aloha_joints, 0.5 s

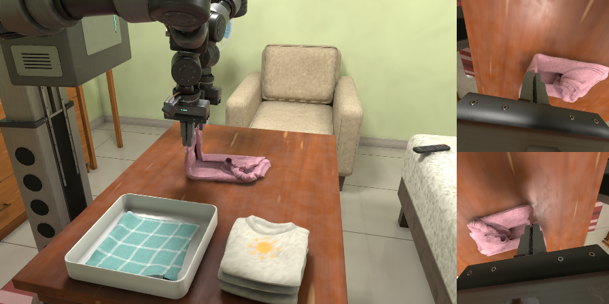R joints 98 15 -117 125 -58 -6 108, 374 -91 114, -6 12 -99, -100 5 7, 4. L joints 91 8 -106 116 -68 -4 103, 381 28 113, -8 -12 -99, 100 -6 -7, 3. Torso joints 730. Camera 603 -952 510, -12 89 -44, 99 13 0
[1.583, 0.139, -1.846, 2.017, -1.183, -0.067, 1.793, 0.03, 1.704, 0.262, -2.036, 2.175, -1.006, -0.102, 1.892, 0.03, 0.730]

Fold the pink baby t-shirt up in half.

[1.628, 0.151, -1.834, 1.766, -1.183, 0.171, 1.604, 0.00, 1.744, 0.286, -2.012, 1.926, -1.016, 0.171, 1.639, 0.00, 0.731]
